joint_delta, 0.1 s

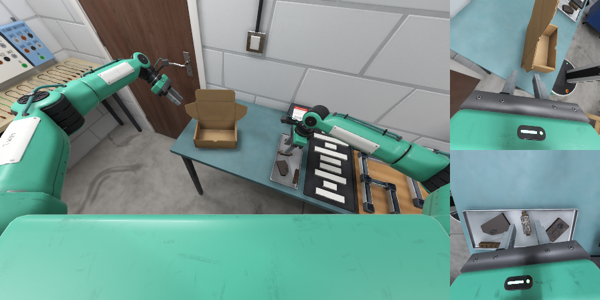R joints 53 58 -69 104 75 -76 -34, 548 -305 68, 4 17 -99, 97 -23 0, 41. L joints 81 32 -89 49 128 -81 -78, 747 228 187, -14 -64 -76, -99 4 15, 35. Torso joints 732. Base. Head 0 56. Camera 127 0 671, 56 0 -83, 0 -100 0

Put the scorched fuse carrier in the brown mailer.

R484505496488496519474500 B500500500 E500500
